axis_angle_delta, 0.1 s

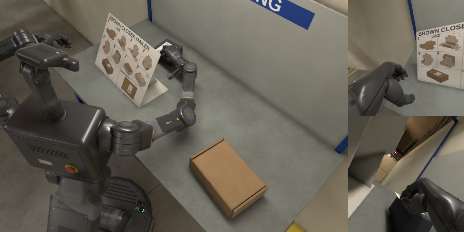R 705 -166 82, 51 60 -62, 40 47 79, 0, tips 16 44 123, 26 52 125, 3 56 126, -12 51 122, -28 51 109. L 498 263 189, 18 -35 -92, -98 -6 -17, 51, tips 15 -14 125, 21 -79 125, 4 -79 125, -12 -80 122, -27 -81 110. Base. Camera -432 -503 1107, 58 14 -80, 24 -97 0

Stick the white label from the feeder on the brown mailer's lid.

right position: -0.2 -0.1 -0.1; rotation: -0.72 0.69 0.02 0.1; thumb: 0.5 3.3 -2.0; index: -0.7 -2.1 -1.2; middle: 0.1 -1.4 -0.8; ring: 0.1 -0.7 -0.3; little: 0.0 0.0 0.0
left position: 0.0 0.0 0.0; gripper: 5.1; thumb: 0.0 0.0 0.0; ring: 0.0 -0.1 0.0; little: 0.0 0.0 0.0
base: 0.0 0.0 0.0
